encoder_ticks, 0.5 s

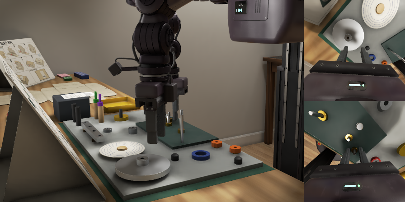R joints 91 26 -114 112 -67 -7 129, 376 -74 41, 0 0 -100, 71 -70 0, 27. L joints 104 32 -125 82 -64 15 96, 553 218 93, 0 0 -100, -70 -71 0, 41. Torso joints 697. Base. Camera 862 902 342, -39 -89 -23, -91 41 -3
3088,2339,750,3318,1282,1963,3514,27,3235,2409,624,2985,1319,2223,3138,41,697,0,0,2048

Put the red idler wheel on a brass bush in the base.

3148,2453,746,3381,1264,1996,3460,47,3231,2407,623,2983,1323,2221,3138,41,700,0,0,2048
